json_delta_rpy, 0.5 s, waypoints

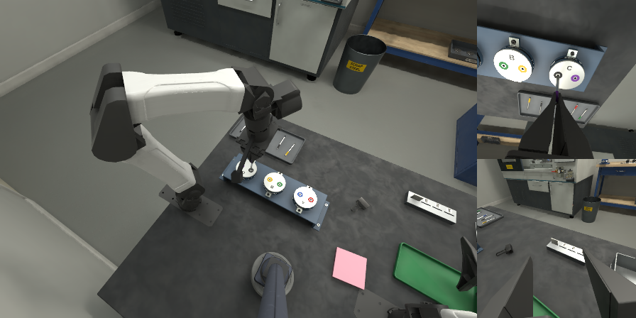R 283 -368 128, 80 53 -27, 58 -81 14, 75. L 220 179 113, 25 1 -97, 1 100 1, 4. Camera -99 36 633, 48 28 -83, 51 -86 0

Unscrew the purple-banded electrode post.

{"right": {"position": {"x": -0.1, "y": -0.3, "z": 0.0}, "rotation": {"roll": 0.0, "pitch": 0.0, "yaw": -0.1}}, "left": {"position": {"x": -0.2, "y": 0.3, "z": 0.1}, "rotation": {"roll": -0.3, "pitch": -0.9, "yaw": 58.8}, "grip": 0.01}}
